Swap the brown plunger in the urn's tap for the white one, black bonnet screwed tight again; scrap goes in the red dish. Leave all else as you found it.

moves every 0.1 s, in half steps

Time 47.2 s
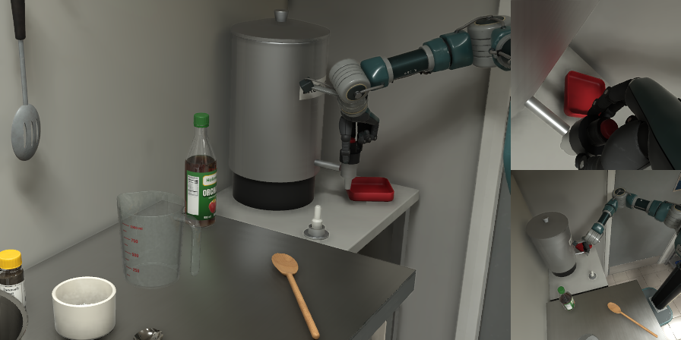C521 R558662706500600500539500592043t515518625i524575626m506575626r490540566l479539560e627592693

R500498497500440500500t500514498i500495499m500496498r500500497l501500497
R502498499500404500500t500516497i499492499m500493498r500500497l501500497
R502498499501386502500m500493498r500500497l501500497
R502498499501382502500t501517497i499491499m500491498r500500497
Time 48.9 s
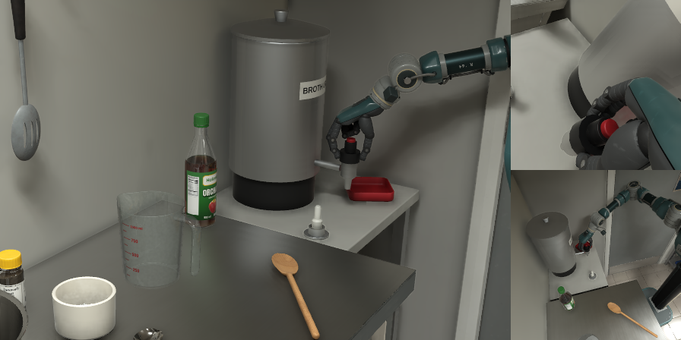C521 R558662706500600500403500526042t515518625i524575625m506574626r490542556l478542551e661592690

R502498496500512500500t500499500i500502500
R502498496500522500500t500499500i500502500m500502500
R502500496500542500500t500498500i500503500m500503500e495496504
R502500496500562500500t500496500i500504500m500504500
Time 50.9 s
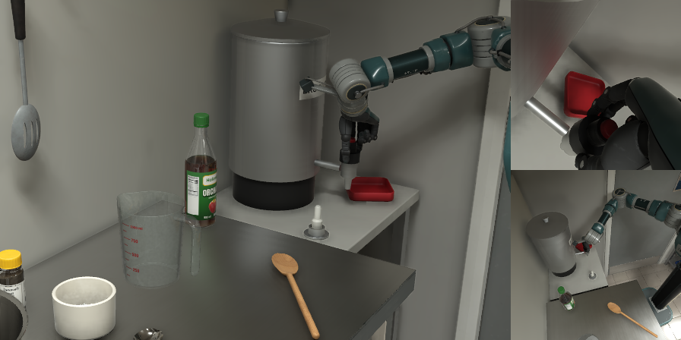C521 R558662706500600500537500593044t516517625i524576626m506576626r490540566l479539560e628592693

R502498496500440500500t500513498i499495499m500495498r500500497l500500497
R502498499500406500500t500517496i499492498m500492497
R503498498501386502500r500500497l501500497
R503498498500382503500t500517496i500491498m500490497r500500497l501501498
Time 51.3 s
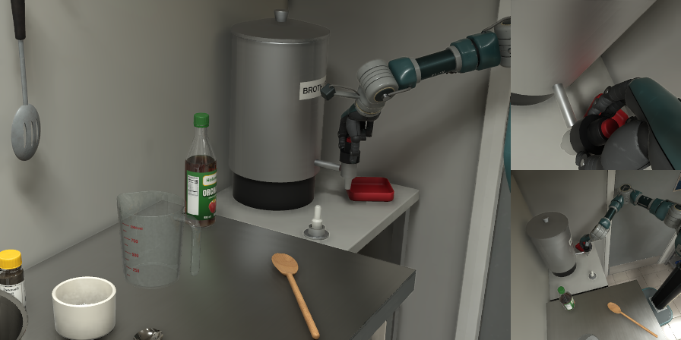C521 R558662706500600500474500596040t516520624i523575625m506575625r490540563l479539556e642591694

R502498496501386502500m500491498r500500497l501501498
R500498497501392502500r500500497l500500498
R500498497500404500500r500500497l500500498
R500498497498418501500
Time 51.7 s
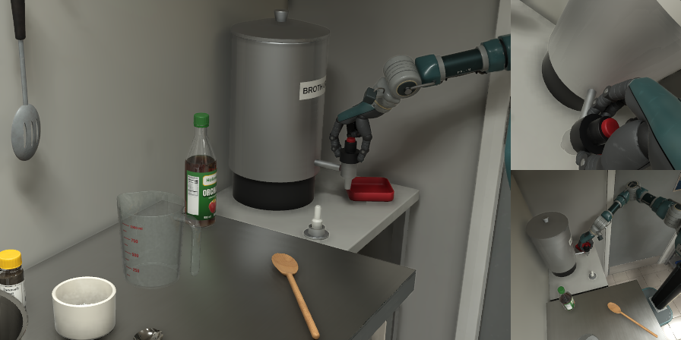C521 R558662706501600500417501555040t516520624i524574625m507575625r490540559l479540553e658592691

R500498497498426501500m499490498r500501498l500501498
R500496497500440503500
hold
R500498497501490502500i499491499r499501499l500501499
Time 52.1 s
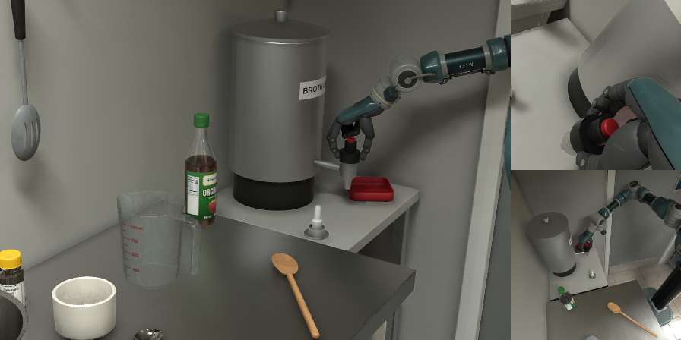C521 R558662706500600500403500526040t516520624i524574625m506574625r490541558l479541552e661592690

hold
hold
Rr500501499
hold
R502496496
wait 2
Rt499514498i499493499m500493498r500501500
R502496496500504500500t500505499i500497499m500497499
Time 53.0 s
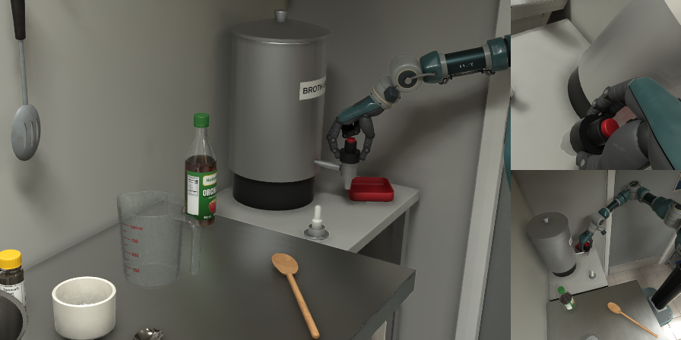C521 R558662706500600500403500525040t516520624i524574625m506574625r490542556l478542551e661592690

R502496496500512500500t500499500i500501500m500501500r500499500
R502496496500524500500t500499500i500501500m500501500r500499500
R502498496499546498500t501498500i500502500m500501500
R502500496499566498500t501498500i500502500m500502500
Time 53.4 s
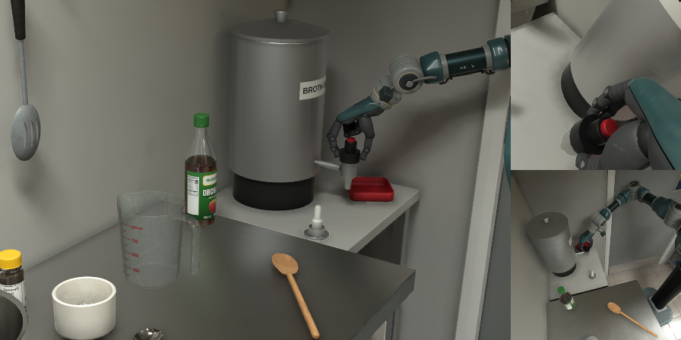C521 R558661706500600499409500541044t515518624i524576625m506577626r490542556l478542551e661592690

R502500499500578500500t500496500i500504500m500503500e470496510
R502500499500592500500t500497500
R499498498500606500500
R499500496502614499500t500499500r500500503l501498502e405498518
